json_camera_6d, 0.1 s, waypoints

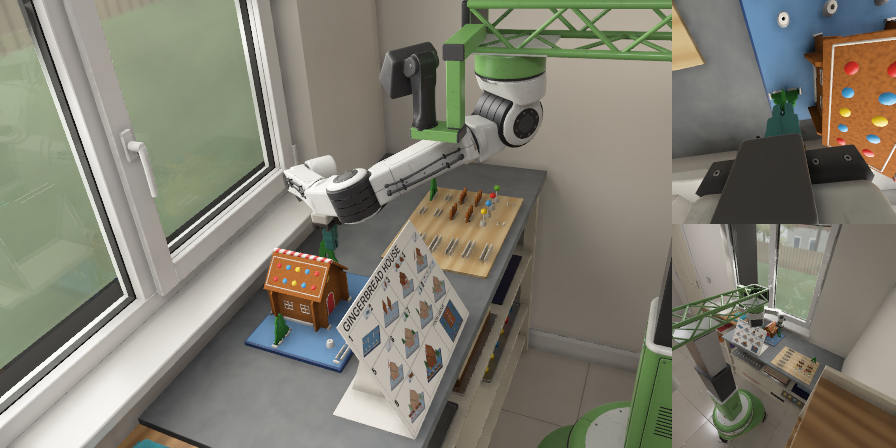R -12 56 1687, 10 85 52, -45 50 -74, 4. Base. Camera 1052, -11 -85 -52
{"arm": {"position": [-0.012, 0.056, 1.687], "rotation": [0.887, 0.155, -0.435, -0.449, 0.504, -0.737], "gripper": 0.004}, "base": [0.000, 0.000, 0.000]}

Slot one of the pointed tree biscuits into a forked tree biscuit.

{"arm": {"position": [-0.009, 0.068, 1.694], "rotation": [0.889, 0.158, -0.429, -0.447, 0.501, -0.741], "gripper": 0.000}, "base": [-0.001, 0.000, 0.000]}
